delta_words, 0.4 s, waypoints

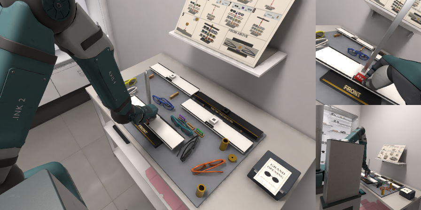R -67 617 514, -12 97 22, 81 -4 59, 0, tips 15 39 124, 16 55 126, 7 44 66. Base. Camera 712, -2 71 70, 100 3 0

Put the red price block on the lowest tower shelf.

R left 2 up 3 near 2 tipaway 0 open 1t500498500i500502500m500500500 B500500500
